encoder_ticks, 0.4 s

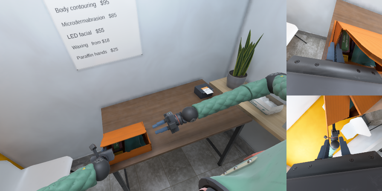R joints 58 47 -93 126 45 -6 126, 537 71 208, 15 96 -25, -46 -15 -87, 30. L joints 76 78 -120 132 -10 -50 101, 598 382 127, 81 -6 -59, -6 -100 2, 3. Torso joints 816. Base. Camera 100 245 856, 74 -22 -64, -37 -92 -12
2705,2584,986,3485,2564,1977,3482,30,2907,2932,688,3545,1930,1480,3201,3,816,0,0,2048

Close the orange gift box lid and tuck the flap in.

2769,2562,887,3437,2622,2178,3523,30,2907,2931,688,3545,1931,1477,3202,4,816,0,0,2048
